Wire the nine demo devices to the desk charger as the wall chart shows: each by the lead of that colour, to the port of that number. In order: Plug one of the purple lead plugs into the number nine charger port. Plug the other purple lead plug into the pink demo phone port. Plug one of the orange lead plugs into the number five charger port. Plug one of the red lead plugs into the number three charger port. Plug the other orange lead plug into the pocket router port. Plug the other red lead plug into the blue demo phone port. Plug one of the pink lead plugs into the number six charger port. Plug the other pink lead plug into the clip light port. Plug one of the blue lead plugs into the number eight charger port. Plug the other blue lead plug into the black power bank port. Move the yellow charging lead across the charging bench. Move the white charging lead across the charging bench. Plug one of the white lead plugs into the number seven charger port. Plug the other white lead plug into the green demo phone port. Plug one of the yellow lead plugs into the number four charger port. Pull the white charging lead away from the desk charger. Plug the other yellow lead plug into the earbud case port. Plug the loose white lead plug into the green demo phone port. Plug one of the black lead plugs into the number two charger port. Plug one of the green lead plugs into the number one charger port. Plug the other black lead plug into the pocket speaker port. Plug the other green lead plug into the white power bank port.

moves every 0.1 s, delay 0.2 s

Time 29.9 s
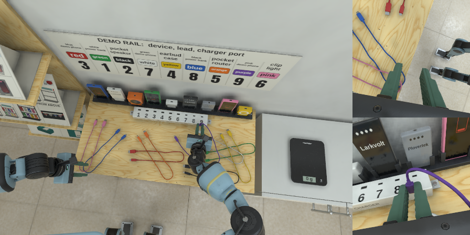C573 R528769321513544589599500485011e555702218 L405749265542591501503500400030e314675237

R507500522498499501500
R505501518
R503503513
R502504507
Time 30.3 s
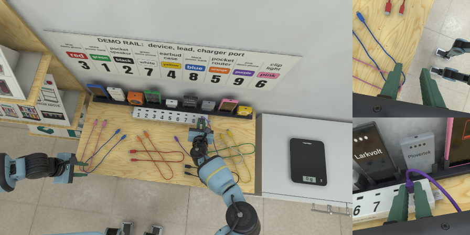C573 R530769329512546588599500487011e551701221 L405749265542591501503500400030e314675237

R501504504
hold
hold
hold
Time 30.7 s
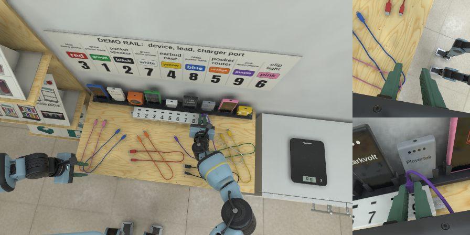C573 R531770333511547588599500487011e549703224 L405749265542591501503500400030e314675237

R500502500499500500500
R500504500
R500505500
R500505500
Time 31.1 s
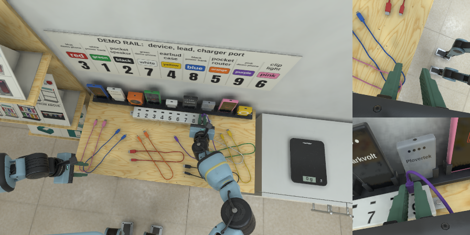C573 R531771333511547587599500487011e548703224 L405749265542591501503500400030e314675237

R500505500
R500504500
R500507499
R500507499
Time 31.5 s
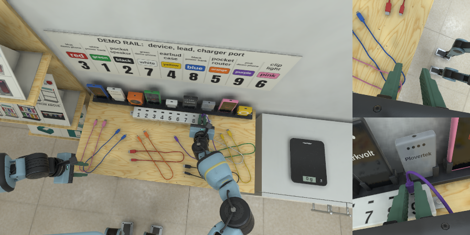C573 R531772333511547587599500487011e548704224 L405749265542591501503500400030e314675237

R500508499
R500509499
hold
hold
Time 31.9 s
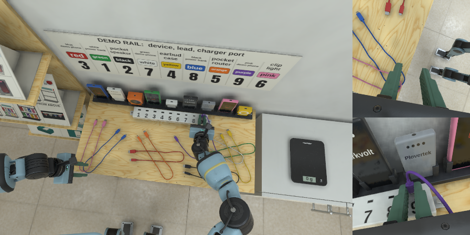C573 R531773333512546588599500487011e548705224 L405749265542591501503500400030e314675237

R500509499
R500510499
R499512499
R499512499
R499512499498499500500
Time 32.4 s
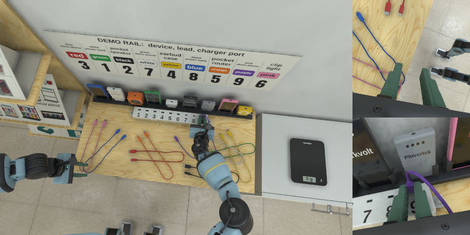C573 R532773333512546588599500487011e548706224 L404749265542591501503500400030e314675237

R499511499
R500512499
R500513499
hold
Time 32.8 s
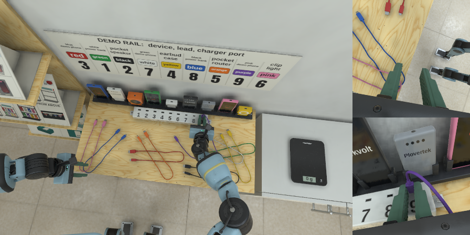C573 R532774333512545589599500487011e548707224 L405749265542591501503500400030e314675237

R499514499
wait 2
R500510499
R500507499
R499504499
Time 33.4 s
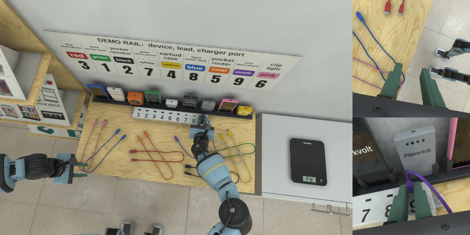C573 R532774333512544589599500487011e548708224 L404749265542591501503500400030e314675237

R499501499
R499500499
hold
hold
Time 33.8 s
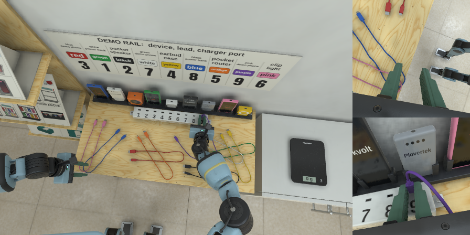C573 R532774333511547588599500487011e548706224 L405749266542591501503500400030e314675237

R499500499500500500512
hold
hold
hold
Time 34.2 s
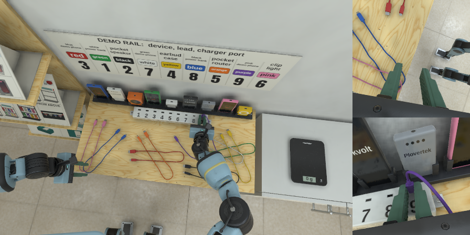C573 R531774333511547588599500487018e548706224 L405749266542591501503500400030e314675237

hold
hold
R499497488500501502500
R498493477500504506500
R498493476500511514500
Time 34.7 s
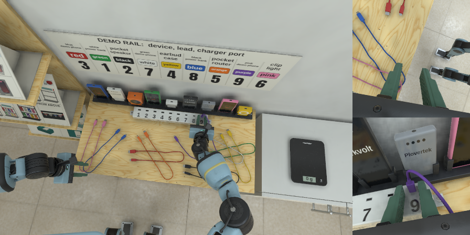C573 R531774332511547588599500487023e548706224 L405749266542591501503500400030e314675237

R497495479499517523500
R496496481499519527500
R496495482499520527505
R494494482498520527500e507498492
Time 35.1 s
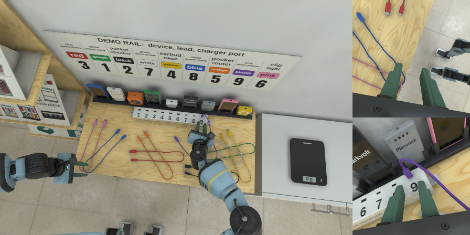C573 R530771322515551585591526469023e555704218 L405749265542591501503500400030e314675237

R492493482497520527500
R490492484496521526500
R488493484496521526500
R487492486496521526500
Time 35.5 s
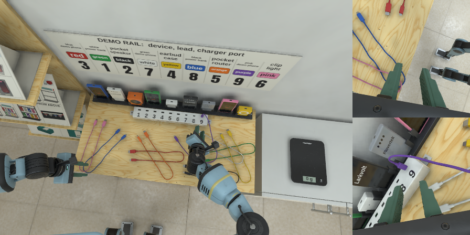C573 R527768314517560578560557444028e558704213 L405749265542591501503500400030e314675237

R486492487495521525500
R483492488494521525500
R481494489493521526500e498497503
R479498490492520525500
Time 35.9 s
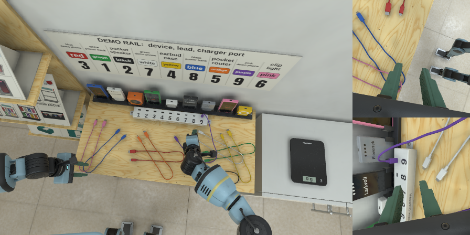C573 R520764307514573567506567426028e560704212 L405749265542591501503500400030e314675237

R478501492492520525500
R479509495491521525500
R481514498489521524500
R482517501488520524500
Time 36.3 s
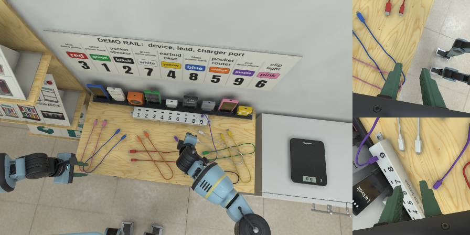C573 R511764303504582557464554424028e558704213 L405749265542591501503500400030e314675237

R484519502488519523500
R486518502489517521500
R489515502490514518500
R492511501492510513500
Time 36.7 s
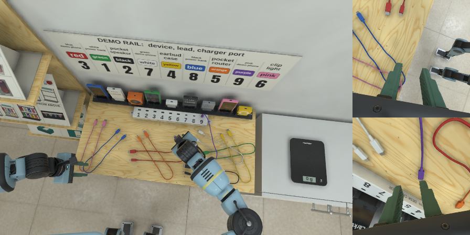C573 R504772304488590542428521434028e554710217 L405749265542591501503500400030e314675237

R494508501494507509500
R497504501497504505500
hold
hold
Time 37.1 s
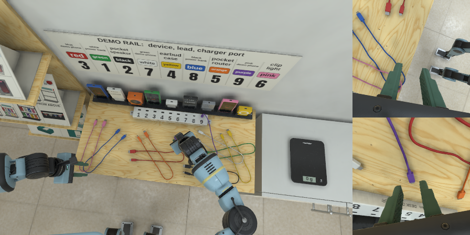C573 R500776304476591535417500444028e552714218 L405749265542591501503500400030e314675237

R500500500
hold
R499505501
R497512504500500499500e494502505
R496516506e492504506
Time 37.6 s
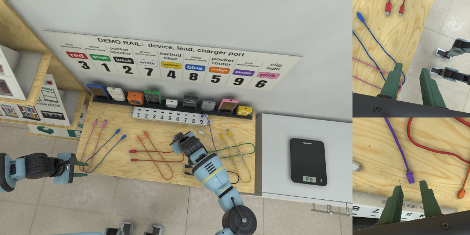C573 R500776305476590535417499445028e551715218 L405749265542591501503500400030e314675237

R497515504e493506504
R499513501e496506502
R499509501
R499507500
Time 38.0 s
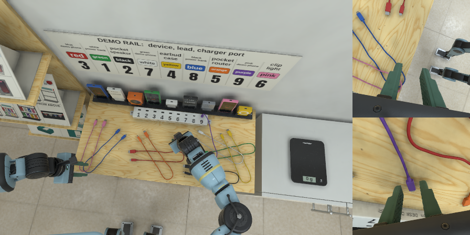C573 R499783306477591535417500445028e549717220 L405749266542591501503500400030e314675237

hold
hold
hold
R500503500500500500472
hold
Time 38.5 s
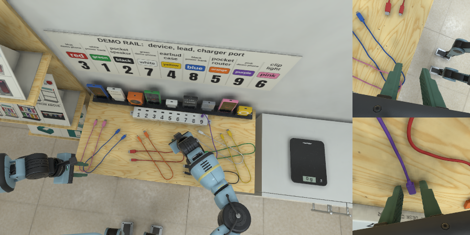C573 R499784306477591535417500445028e548718221 L405749265542591501503500400030e314675237

hold
hold
R501496501
R501483501500500499500
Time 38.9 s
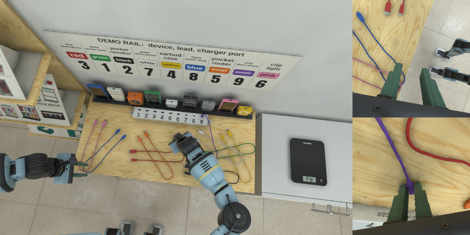C573 R499784306477591536417500445011e548718221 L405749265542591501503500400030e314675237

R500470501502494494500
R502467500504485485500
R504468501505480479500
R506469502505479477500e497474508
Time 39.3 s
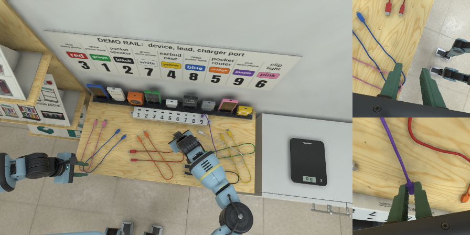C573 R499777307479591536419504442011e549714221 L405749266542591501503500400030e314675237

R511471503505478477500e499474505
R517472505505478477500
R522476506505478477500
R526479507505479478500
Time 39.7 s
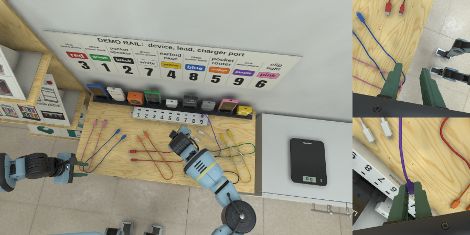C573 R502763307498592540448533421011e549704223 L405749266542591501503500400030e314675237

R529482508505479478500
R530484509506478477500
R530485510506478477500
R530485509506478478500
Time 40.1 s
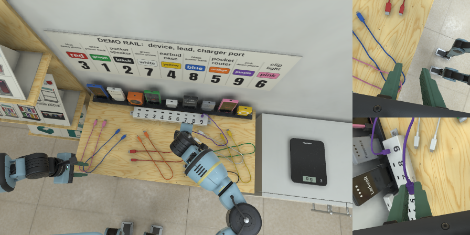C573 R515753311517585550496552414011e552696221 L405749265542591501503500400030e314675237

R529485509506478478500e512489487
R529485509506479477500
R528484509505479478500
R528485509505478478500
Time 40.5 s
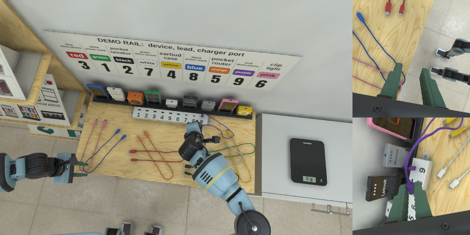C573 R527747314525574563537553423011e556693217 L405749265542591501503500400030e314675237

R528485510506478477500
R527485510506478477500
R527486510506478478500
R527488511506478478500
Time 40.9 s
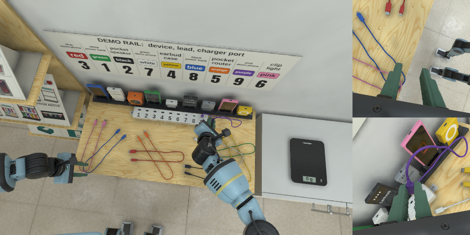C573 R539740318525559576575537446011e561691210 L405749265542591501503500400030e314675237

R525491512505480479500
R521495513505483482500
R518499513503488488500
R516503513501495495500
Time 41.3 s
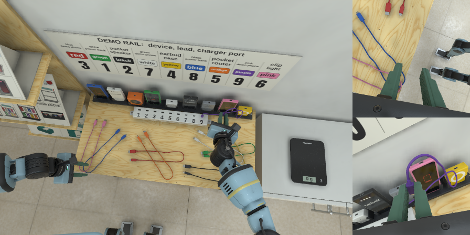C573 R552734324515544588598507480011e565690204 L405749265542591501503500400030e314675237

R512502511
hold
R501500500500500500500
hold
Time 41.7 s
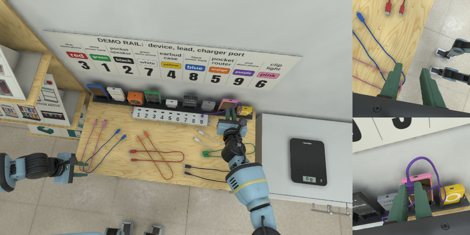C573 R558735329512542590599500487011e564690206 L405749265542591501503500400030e314675237

hold
hold
R502501509
R504502517
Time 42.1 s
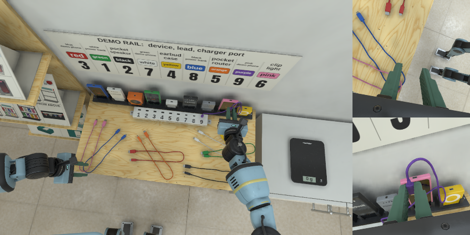C573 R558735329512542590599500487011e564690206 L405749265542591501503500400030e314675237

R505503522
R506503524
R505504520
R503504514
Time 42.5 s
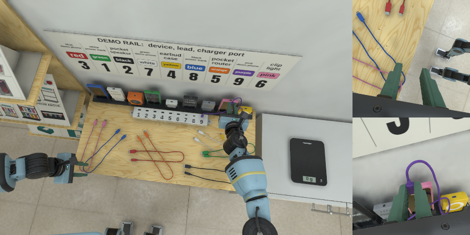C573 R560736336511542590599500487011e560690212 L405749265542591501503500400030e314675237

R502504508
R501504504
hold
hold
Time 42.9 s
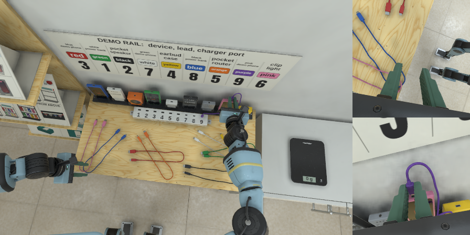C573 R561738342512542590599500487011e554691219 L405749265542591501503500400030e314675237

R500500500
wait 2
R499503500
R499505500
R500506500
R501506500
